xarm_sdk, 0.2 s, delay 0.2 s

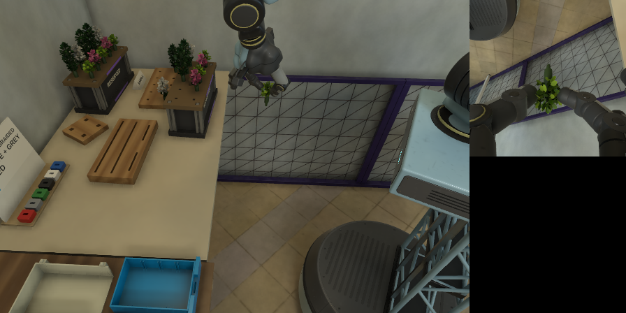R 545 94 1064, -5 -42 -90, 99 -13 0, 22, tips 0 -24 175, 30 94 176, 0 22 177, -30 95 176. Base. Camera 260 778 1521, 35 -62 -70, -87 -49 0
arm.set_servo_cartesian([544.6, 94.3, 1063.8, 179.8, 25.4, 82.3])
arm.set_gripper_position(124)
arm.move_thumb(0.0, -23.9, 174.8)
arm.move_index(30.3, 94.3, 176.4)
arm.move_middle(0.0, 21.7, 176.8)
arm.move_ring(-30.3, 94.8, 176.2)
base.move(0.0, 0.0, 0.0)

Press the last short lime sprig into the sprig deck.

arm.set_servo_cartesian([544.7, 94.3, 1063.7, 179.9, 25.4, 82.3])
arm.set_gripper_position(43)
arm.move_thumb(0.0, -10.3, 170.0)
arm.move_index(30.3, 94.4, 176.4)
arm.move_middle(0.0, 0.4, 168.4)
arm.move_ring(-30.3, 94.9, 176.1)
base.move(119.7, -0.1, -0.1)
